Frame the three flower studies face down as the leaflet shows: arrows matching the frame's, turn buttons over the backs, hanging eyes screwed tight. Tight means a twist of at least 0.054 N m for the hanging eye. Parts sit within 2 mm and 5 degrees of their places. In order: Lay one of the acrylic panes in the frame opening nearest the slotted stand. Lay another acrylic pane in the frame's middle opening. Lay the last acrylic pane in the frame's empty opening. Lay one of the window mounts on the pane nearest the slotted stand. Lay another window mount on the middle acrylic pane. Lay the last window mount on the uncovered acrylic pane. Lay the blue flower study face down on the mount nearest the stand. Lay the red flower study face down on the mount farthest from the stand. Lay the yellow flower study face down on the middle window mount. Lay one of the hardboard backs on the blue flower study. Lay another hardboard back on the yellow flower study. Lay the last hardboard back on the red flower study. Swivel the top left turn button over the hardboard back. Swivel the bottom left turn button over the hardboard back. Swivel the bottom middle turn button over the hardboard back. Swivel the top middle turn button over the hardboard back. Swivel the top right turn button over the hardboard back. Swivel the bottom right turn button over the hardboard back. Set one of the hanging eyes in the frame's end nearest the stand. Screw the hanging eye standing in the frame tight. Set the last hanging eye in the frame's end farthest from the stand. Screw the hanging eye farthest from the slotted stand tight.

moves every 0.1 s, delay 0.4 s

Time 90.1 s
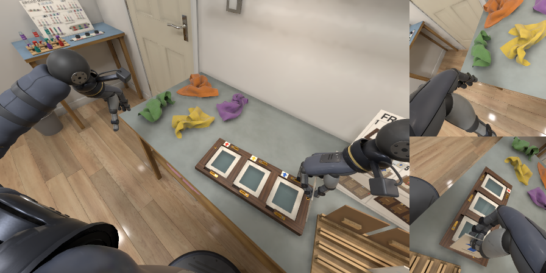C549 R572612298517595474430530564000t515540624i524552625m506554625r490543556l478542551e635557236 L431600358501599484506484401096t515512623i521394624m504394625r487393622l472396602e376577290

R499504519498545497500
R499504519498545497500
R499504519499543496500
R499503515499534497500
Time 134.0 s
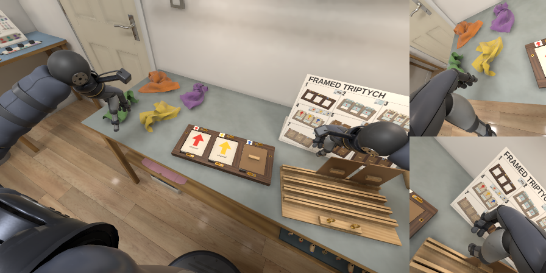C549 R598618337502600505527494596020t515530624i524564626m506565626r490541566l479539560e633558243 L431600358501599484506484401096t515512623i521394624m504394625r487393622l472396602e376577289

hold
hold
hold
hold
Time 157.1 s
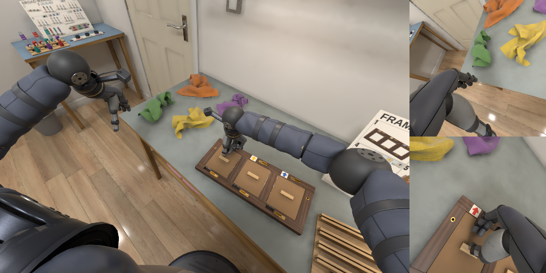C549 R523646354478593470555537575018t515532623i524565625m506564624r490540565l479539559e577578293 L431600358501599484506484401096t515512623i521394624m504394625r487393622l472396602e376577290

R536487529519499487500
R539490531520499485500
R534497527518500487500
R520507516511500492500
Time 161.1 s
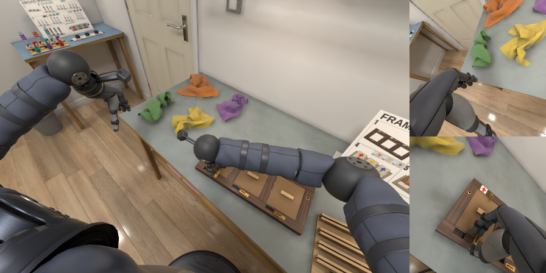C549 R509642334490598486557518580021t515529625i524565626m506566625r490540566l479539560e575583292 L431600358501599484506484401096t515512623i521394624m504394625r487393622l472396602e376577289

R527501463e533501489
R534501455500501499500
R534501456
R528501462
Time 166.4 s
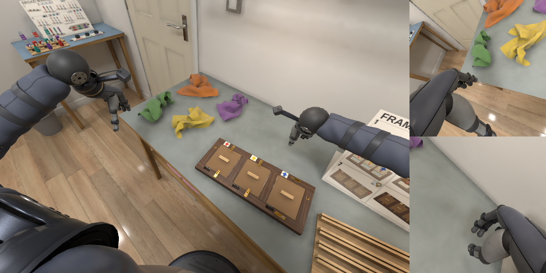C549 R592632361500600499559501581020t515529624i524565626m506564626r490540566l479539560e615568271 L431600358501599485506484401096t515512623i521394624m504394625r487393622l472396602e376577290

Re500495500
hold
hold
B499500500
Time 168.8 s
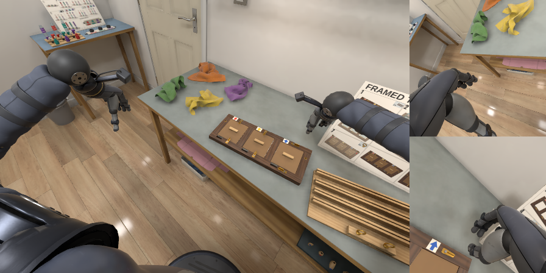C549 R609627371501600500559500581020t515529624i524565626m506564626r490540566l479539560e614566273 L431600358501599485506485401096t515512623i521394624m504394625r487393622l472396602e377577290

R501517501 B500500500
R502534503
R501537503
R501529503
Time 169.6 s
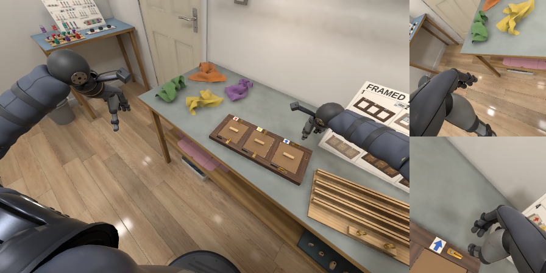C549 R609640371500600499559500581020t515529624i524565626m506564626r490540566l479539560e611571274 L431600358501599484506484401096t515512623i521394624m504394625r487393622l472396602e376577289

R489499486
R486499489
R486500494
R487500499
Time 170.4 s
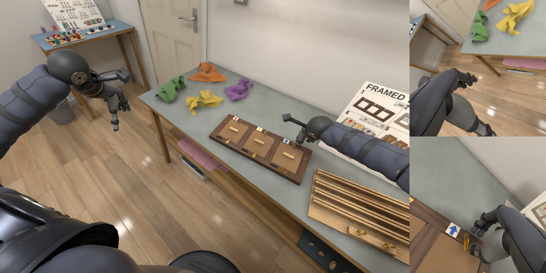C549 R603646366500600500559499581019t515530624i524565626m506564626r490540566l479539560e613574272 L431600358501599484506484401096t515512623i521394624m504394625r487393622l472396602e376577290

R485486481498500502500t502500500
R468494464496500503500e512494489
R460499456494500503500e511496488
R459500455494500504500t500501500e508498491
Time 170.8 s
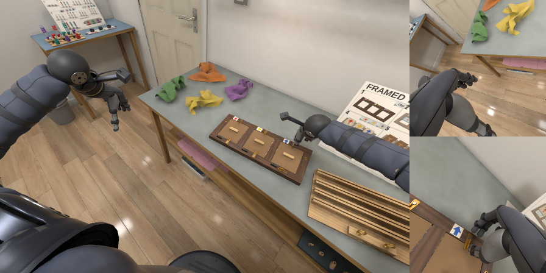C549 R601644366500600500559500581021t514528625i524565626m506564626r490540566l479539560e612574272 L431600358501599484506484401096t515512623i521394624m504394625r487393622l472396602e376577289

R458501455494500504500
R460500456494500504500
R465500462495500504500
R473501471496500503500
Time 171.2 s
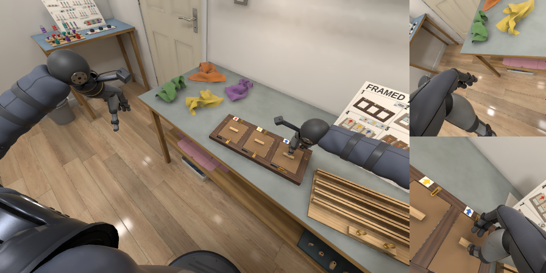C549 R590641354497600496559505581021t515529625i524565626m506564626r490540566l479539560e617572268 L431600358501599484506484401096t515512623i521394624m504394625r487393622l472396602e376577290

R485509483e497504502
R496515495e497504502
R504511508499500500500
R509504514
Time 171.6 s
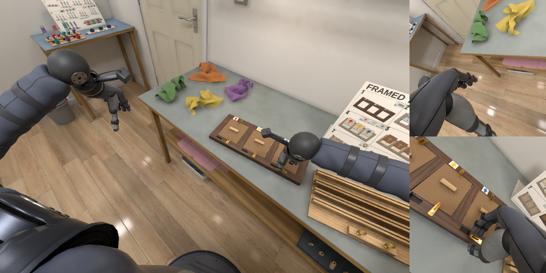C549 R571641334490599488558515580020t516530625i524565626m506564626r490540566l479539560e619573265 L431600358501599484506484401096t515512623i521394624m504394625r487393622l472396602e376577290

R512500514m500501500
R514500511m500502500
R515500506
R514500502m500503501
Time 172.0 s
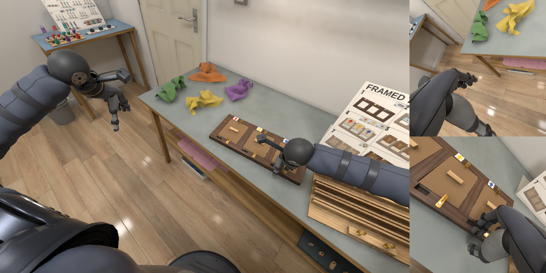C549 R570645333490599486558517580019t516530625i524565626m506563625r490540566l479539560e618575266 L431600358501599485506484401096t515512623i521394624m504394625r487393622l472396602e376577289

R509500499
R504499499
R500491500m500502500
R499484500
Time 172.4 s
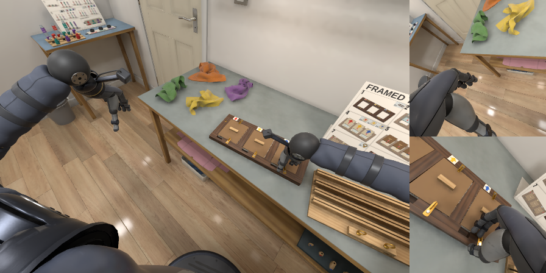C549 R575645337490599486558517580020t516530625i524565626m506563625r490540566l479539560e619574265 L431600358501599484506484401096t515512623i521394624m504394625r487393622l472396602e376577289

R498487500m500500499
Rm500499500
R499499500
Rm500499500
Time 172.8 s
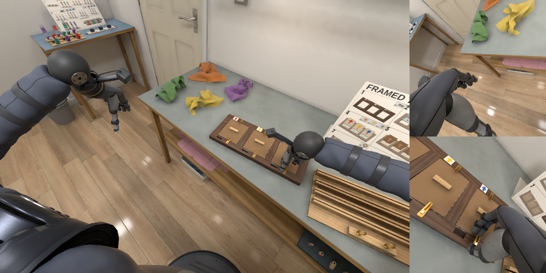C549 R577643337490599486558517580021t516530625i524565626m506566625r490540566l479539560e620574264 L431600358501599484506484401096t515512623i521394624m504394625r487393622l472396602e376577289

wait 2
R508496491e508494491
R518492480501499499500e517491478
R529491467505499497500e525490462
R535492458508498495500
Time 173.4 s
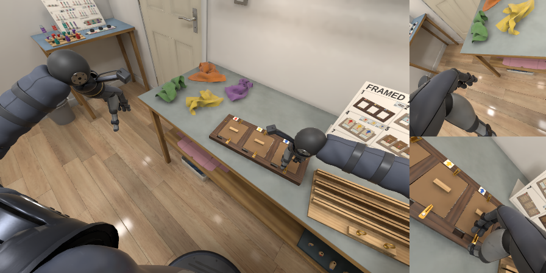C549 R576641337490599486558517580020t516530625i524565626m506565625r490540566l479539560e620572264 L431600358501599484506484401096t515512623i521394624m504394625r487393622l472396602e376577289

R539493453509498494500
R539495453509498494500
R538497453509498494500
R539499453510497493500
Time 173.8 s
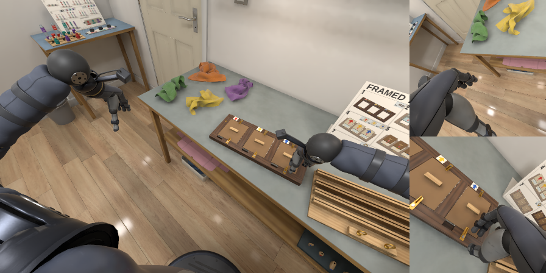C549 R584638329492599489558513581020t516530625i524565626m506565625r490540566l479539560e626569255 L431600358501599484506484401096t515512623i521394624m504394625r487393622l472396602e377577289

R539500453510497494500
R539500453510498494500
R539501453510498494500
R539502453509498494500
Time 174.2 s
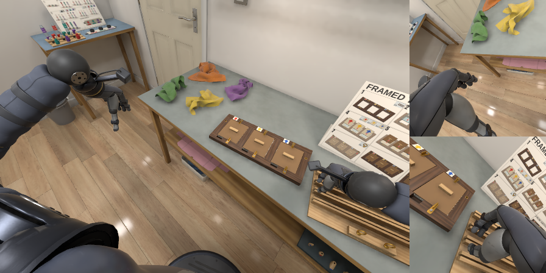C549 R600635310502600503555496583020t516530625i524565626m506565625r490540566l479539560e636566227 L431600358501599484506484401096t515512623i521394624m504394625r487393622l472396602e376577290

R540502454509498494500
R537503457508498495500e479481452
R527505467505499497500
R517506481
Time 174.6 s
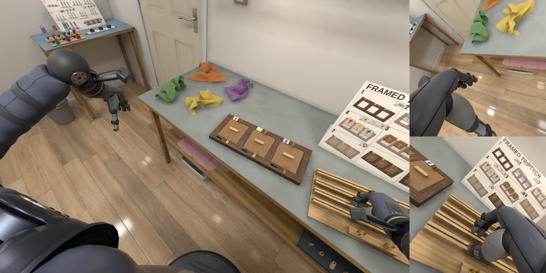C549 R617635290511598519551478583020t516530625i524565626m506565625r490540566l479539560e634560195 L431600358501599484506484401096t515512623i521394624m504394625r487393622l472396602e376577290

R508504492
R503501498500500500500
hold
hold
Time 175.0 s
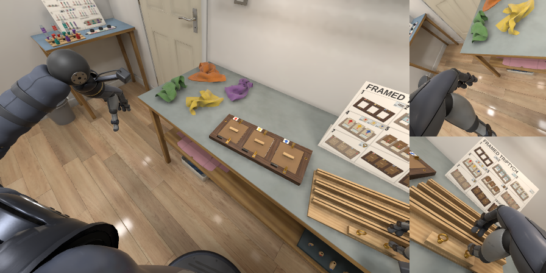C549 R632637273517594529547466581020t516530625i524565626m506565625r490540566l479539560e626552175 L431600358501599485506484401096t515512623i521394624m504394625r487393622l472396602e376577290

hold
hold
R500505501t500504499i500498500
R500510501t500509498i500496499m500497499r500500499l500500499
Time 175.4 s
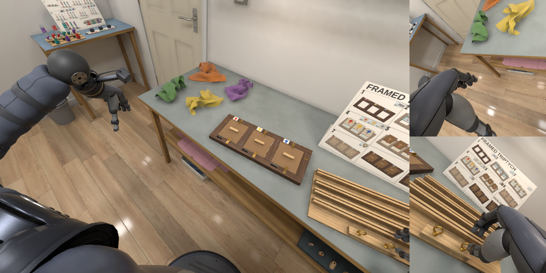C549 R634638270517594530547466581020t516530625i524565626m506565625r490540566l479539560e625551173 L431600358501599484506484401096t515512623i521394624m504394625r487393622l472396602e376577289

R501514501t500503499i500498499m500499500r501500500
R501516501t500506498i500497499m500497499r500500499
R500514501t499496501i500500501m500499501r500500501l501500500
R500510500t499500501i500498501m500497501
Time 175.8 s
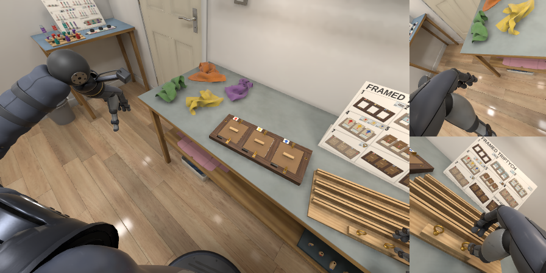C549 R634639271517594530547466581018t516531624i524564626m506564625r490540566l479539560e625552174 L431600358501599484506484401096t515512623i521394624m504394625r487393622l472396602e376577290

R500505500t500500501i500496500m500497500
Rt500504500i500494500m500495500
Rt500504500i500494500m500495500
Rt500504500i500495500m500496500
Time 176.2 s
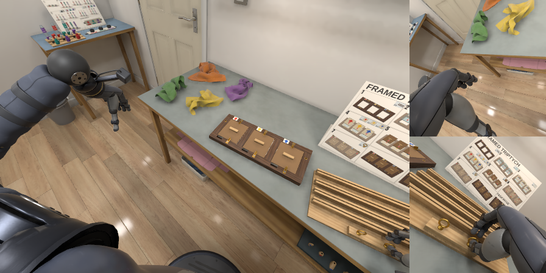C549 R634645271517594530547466581012t515535624i524561625m506562625r490540566l479539559e627554178 L431600358501599484506484401096t515512623i521394624m504394625r487393622l472396602e376577289

Rt500504500i500494500m500495500
Rt500504500m500495500
Rt500502500i500498499m500499500
Rt501505498i499496498m500498498r500500499
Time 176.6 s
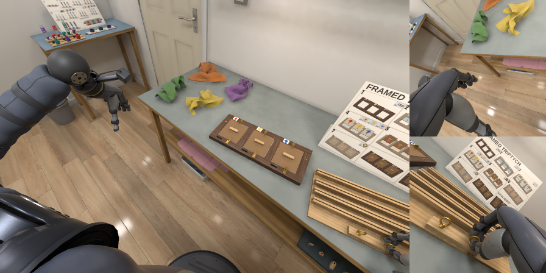C549 R635646271517594530547466581004t515537624i524556626m506557625r490540566l479539559e628555179 L431600358501599484506484401096t515512623i521394624m504394625r487393622l472396602e376577290

Rt501510496i498494497m499496497r500500497l500500498
Rt502514494i498495497m499495497
R500499500i499497498r500500497l501500497
R500492500t503515495i499496498m500494497r500500497
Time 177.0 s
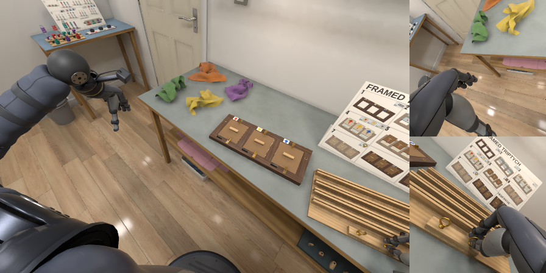C549 R635646271517594530547466581000t515540625i524552626m506553626r490540566l479539559e628555179 L431600358501599484506484401096t515512623i521394624m504394625r487393622l472396602e376577290

R500485501r500500497l501500498
R498480506r500500497l500500498
R495478515
R489484530499501500500r500500497l500500498
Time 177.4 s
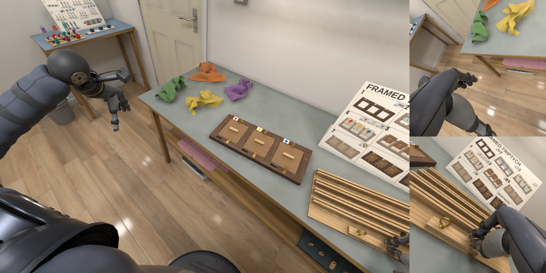C549 R634645271517594530547466581000t514541624i523549625m506553625r490540563l479539557e628554179 L431600358501599484506484401096t515512623i521394624m504394625r487393622l472396602e376577289

R483493545498502500500
R480498555498502500500r500501498l500501498
R480499559499502500500
R478499559499503500500
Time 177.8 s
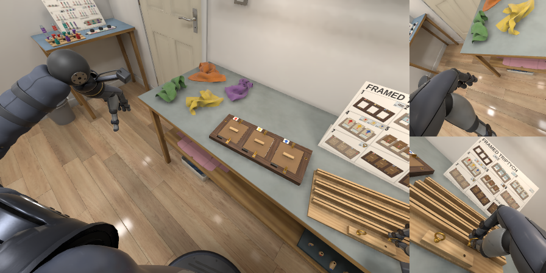C549 R633637276517594530547466581000t514541624i523548625m506553625r490540560l479539554e627553177 L431600358501599485506485401096t515512623i521394624m504394625r487393622l472396602e376577290

R478499558499503500500r499501499l500501499e507518567
R478499559499502500500e501513569
R479499559499502500500e495511568
R478500559499503501500r500501499l500501499e490510565
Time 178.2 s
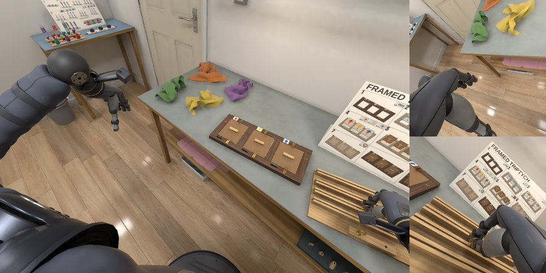C549 R626636296517595527549468581000t514541624i523548625m506553625r491540558l479540552e634561197 L431600358501599485506485401096t515512623i521394624m504394625r487393622l472396602e376577289

R478500558499503501500
R480503555499502500500
R482508548
R487512534500501500500
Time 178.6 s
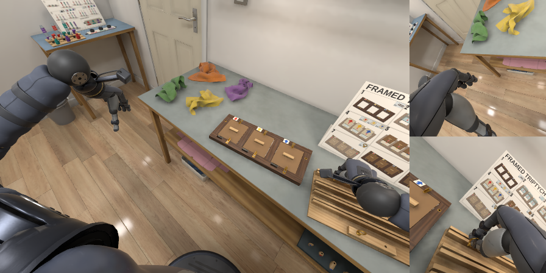C549 R616636324518595524553470579000t514541624i523548625m506553625r490541557l478541551e636567226 L431600358501599485506485401096t515512623i521394624m504394625r487393622l472396602e376577289

R493513519
R498508507
hold
hold
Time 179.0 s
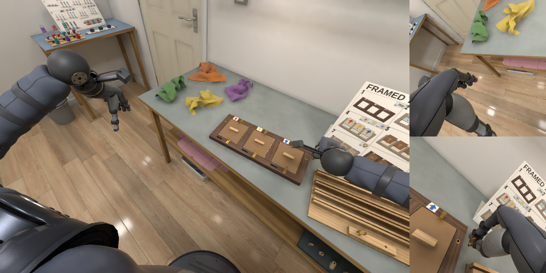C549 R608638345518596522555472578000t514541624i523548625m506553625r490542556l478542551e628572250 L431600358501599485506485401096t515512623i521394624m504394625r487393622l472396602e376577289

hold
hold
hold
hold
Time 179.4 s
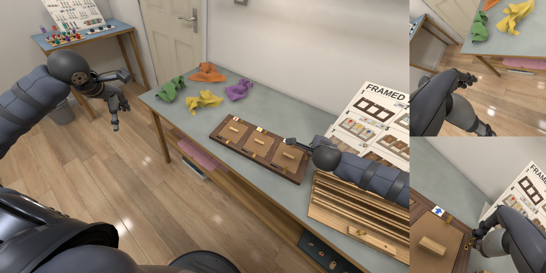C549 R606641350518596522556472578000t514541624i523548625m506553625r490542556l478542551e625575255 L431600358501599485506485401096t515512623i521394624m504394625r487393622l472396602e376577290

R501500499t505515495m499494498r500501500
hold
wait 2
R499502501497511499500e491501515
R499504502495521499500
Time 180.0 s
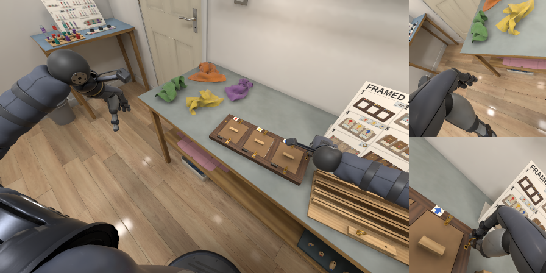C549 R607641350518596522556471578000t514541624i523548625m506553625r490542556l478542551e625575255 L431600358501599484506484401096t515512623i521394624m504394625r487393622l472396602e376577290

R498504502496516499500
R499504501
R501503500
R501504499
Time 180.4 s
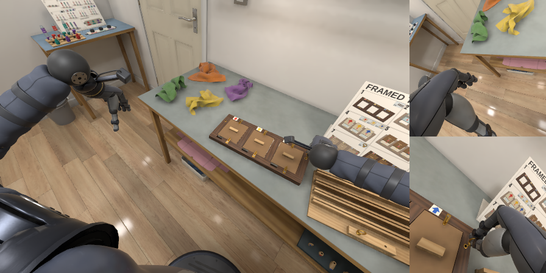C549 R606642350521596518564473572000t514541624i523549625m506553625r490543556l478542551e624575257 L431600358501599485506485401096t515512623i521394624m504394625r487393622l472396602e376577290

R500504499
R500504500
R500503500
hold
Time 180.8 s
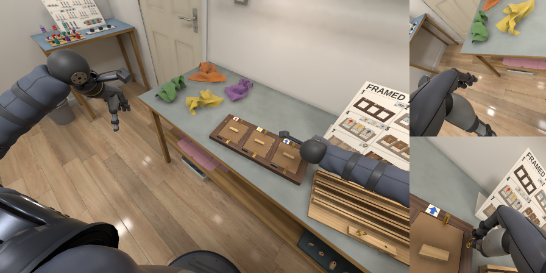C549 R607643350523596513570474566000t514541624i523549625m506553625r490543556l478542551e620577262 L431600358501599485506484401096t515512623i521394624m504394625r487393622l472396602e376577290

R499500500
hold
hold
Rt502508497i500498499m500497498
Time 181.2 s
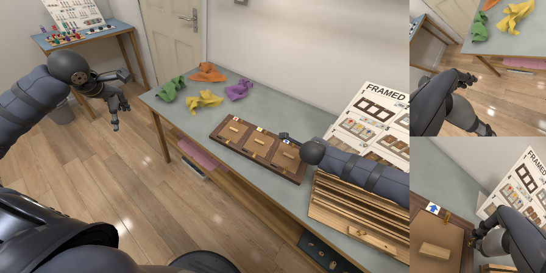C549 R607645350523596513570474566000t514541624i523549625m506553625r490543556l478542551e620577262 L431600358501599484506484401096t515512623i521394624m504394625r487393622l472396602e376577289

R499500500499499501500t501500500i500501500m500499500
R499500500498498502500t500498500i500502501m500501500
R500500500498498503500t500497500i500503501m500503500
R500500500497497504500t501496500i500504501m500504500
R501500500496496505500t501492500i501511500m500508500r500499502l500499501e504493497
R501500500495494507500t501487500i501518500m500511500r500498504l501497503
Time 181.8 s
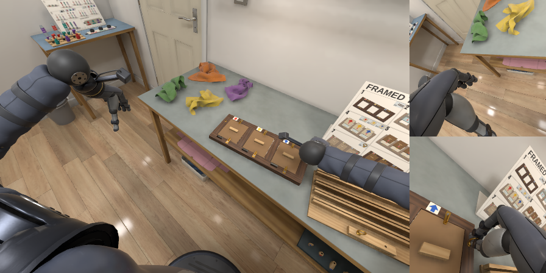C549 R607645350522597513570475567000t514540624i524549625m506553626r490543556l478542551e620577262 L431600358501599484506484401096t515512623i521394624m504394625r487393622l472396602e376577290

R502499500494492509500t501491500i500517499r500499503l500499504
R503499499493491510500t501496500i500508499r500499506l500499503
R503499500493492510500m500501500r500499505l500499506
R503500502492495509500i500498500r500499505
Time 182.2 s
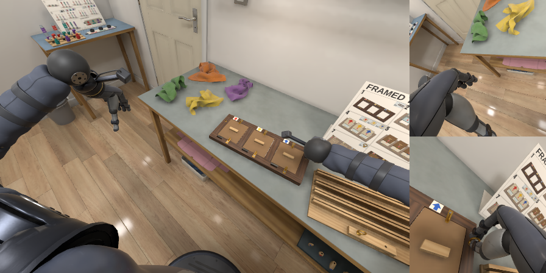C549 R607645350516598510568482571005t514535624i523553627m506558626r490543556l478542551e621576261 L431600358501599484506484401096t515512623i521394624m504394625r487393622l472396602e376577289

R505501503492498507500
R503501502494499504500r500500502
hold
R500499500500500500500
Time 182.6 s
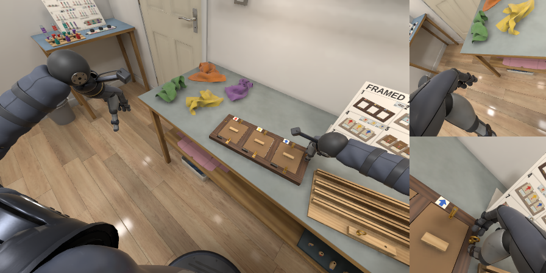C549 R607645350502600501560498580025t515527624i524567625m506567626r490540563l478539556e623573259 L431600358501599485506485401096t515512623i521394624m504394625r487393622l472396602e376577290

hold
hold
R498501505
R496501510501501500500
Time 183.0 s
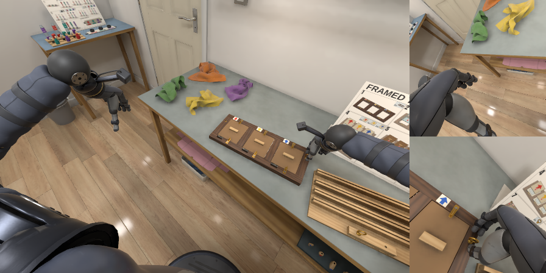C549 R608646350495600492558509581024t515527624i524566625m506566626r490540566l478539559e623572260 L431600358501599484506484401096t515512623i521394624m504394625r487393622l472396602e376577289

R496500512
R500500511
R504500510e495497508
R508500508
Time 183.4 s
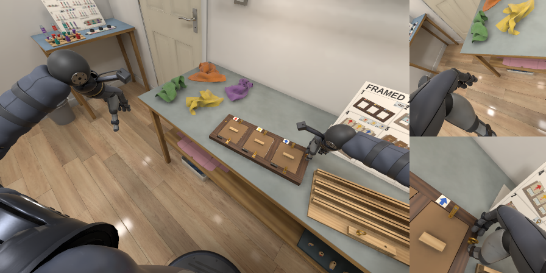C549 R608646350495600493558509581024t515527624i524566625m506566626r490540566l478539559e622572261 L431600358501599484506484401096t515512623i521394624m504394625r487393622l472396602e376577290

R511499505
R512500501
R511501496t499503500
R510501491t497502500
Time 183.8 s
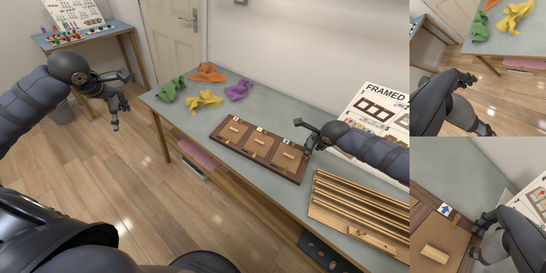C549 R607646355495600493559508580026t515526625i524566625m506566626r490540566l478539559e620572265 L431600358501599485506484401096t515512623i521394624m504394625r487393622l472396602e376577290

R506501488
R502501487
R495500489t497497500
R491500491t499496500
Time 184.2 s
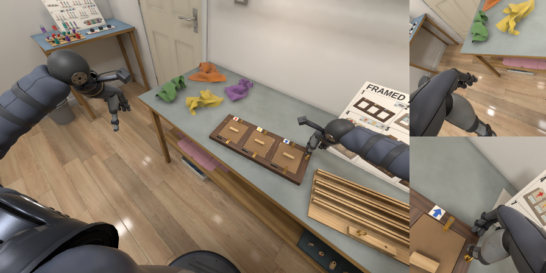C549 R612646356495600494559508580024t518528624i524566625m506566626r490540566l478539559e620572264 L431600358501599484506484401096t515512623i521394624m504394625r487393622l472396602e377577289

R489500496t500495500
R489500500
R489500504t501496501
R491500507t502497501
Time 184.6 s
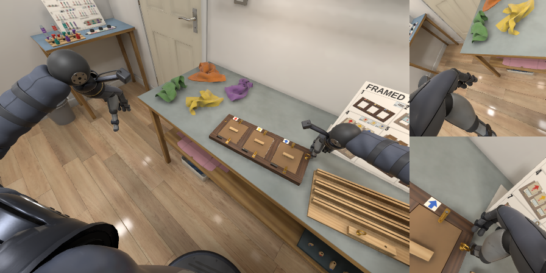C549 R612646352495600494559508580020t514531624i524566625m506566626r490540566l478539559e622572260 L431600358501599484506484401096t515512623i521394624m504394625r487393622l472396602e376577290

R495500510t503498501
R499500512t504500500
R504500511t503502500
R508500508t502504500
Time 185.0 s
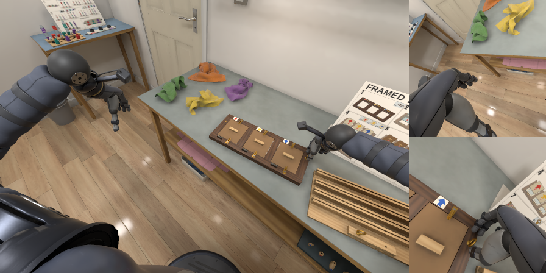C549 R608646351495600494559508580025t512526624i524566625m506566626r490540566l478539559e622572261 L431600358501599484506484401096t515512623i521394624m504394625r487393622l472396602e376577290

R511500504t501505499
R512500501t500505499
R511500496t499505499e504496496
R509500492
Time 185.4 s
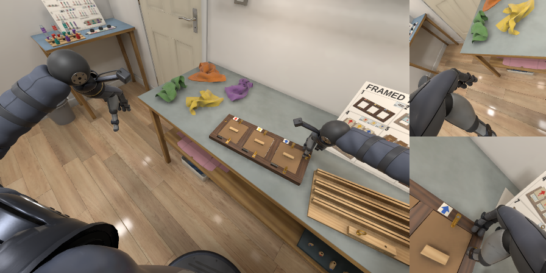C549 R607646356495600493559508580029t515523625i524566625m506566626r490540566l478539559e620573264 L431600358501599485506484401096t515512623i521394624m504394625r487393622l472396602e377577289

R506500488t497501500
R502501487t496499500
R496501488t497497500
R491501491t498495501
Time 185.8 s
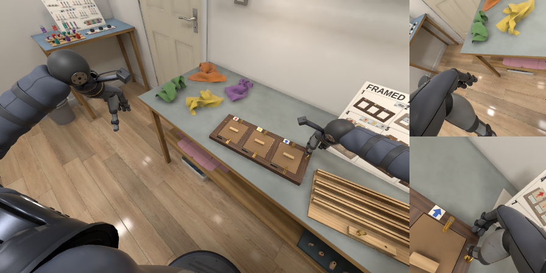C549 R611646357495600494559508580024t518527624i524566625m506566626r490540566l478539559e620572264 L431600358501599484506484401096t515512623i521394624m504394625r487393622l472396602e376577289

R489500496t499494501
R488500499t500494501
hold
R497500501t502497501
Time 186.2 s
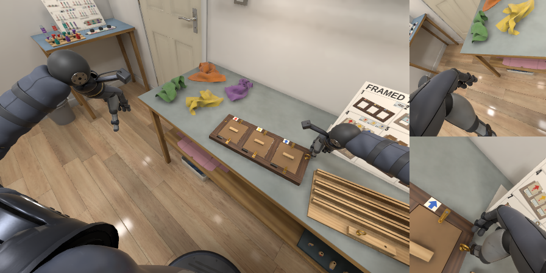C549 R613646352495600494559508580019t515532623i524566625m506566626r490540566l478539559e622572260 L431600358501599484506484401096t515512623i521394624m504394625r487393622l472396602e376577289

hold
Rt503500500
hold
R498500501t503502500
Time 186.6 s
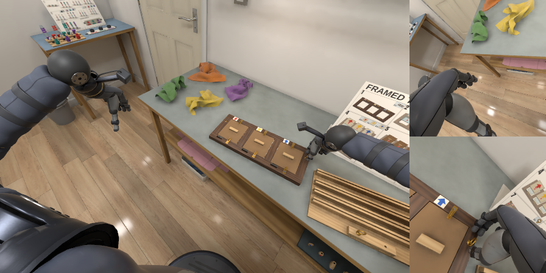C549 R609646351495600494559508580024t513527624i524566625m506566626r490540566l478539559e622572260 L431600358501599484506484401096t515512623i521394624m504394625r487393622l472396602e376577289

R495500504
R494499508t502502500
R497499511t502503500
R501500511t502503499
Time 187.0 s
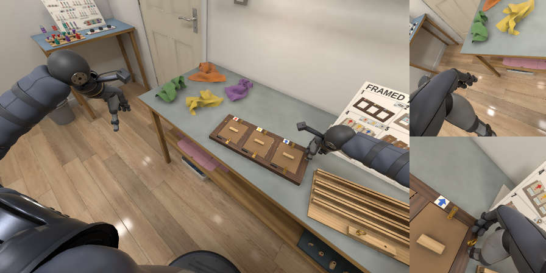C549 R608646351495600494559508581027t514525625i524566625m506566626r490540566l478539559e622572261 L431600358501599484506484401096t515512623i521394624m504394625r487393622l472396602e376577289

R506500510t502504499
R509500507
R511500503t499503499
R512500498t498503500
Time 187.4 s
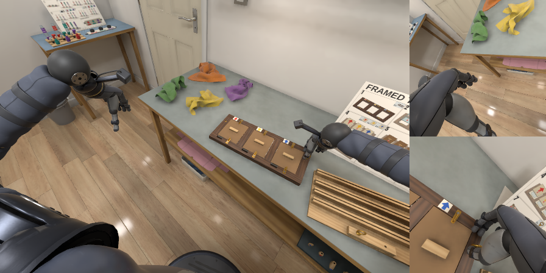C549 R607646354495600493559508581027t515525625i524566625m506566626r490540566l478539559e620573263 L431600358501599485506485401096t515512623i521394624m504394625r487393622l472396602e376577290

R511501494t497502500
R508501491e506496494
R504501489t496499500
R499500488t496497500
